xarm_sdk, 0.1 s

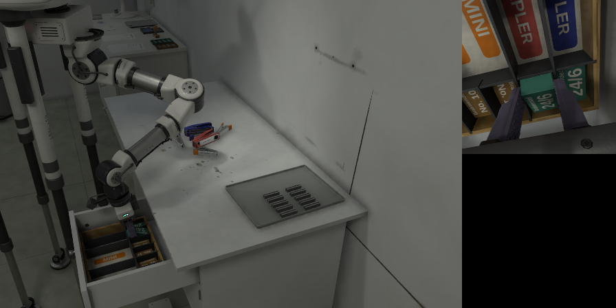R 429 -315 56, 12 10 -99, -48 88 3, 36. Base. Camera 843 -1331 942, -8 86 -50, 100 9 0
arm.set_servo_cartesian([429.4, -314.8, 55.6, 178.5, 9.0, -151.5])
arm.set_gripper_position(276)
base.move(0.0, 0.0, 0.0)

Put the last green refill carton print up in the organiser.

arm.set_servo_cartesian([428.8, -314.7, 52.8, 178.4, 8.8, -151.5])
arm.set_gripper_position(392)
base.move(-0.1, -0.1, 0.0)
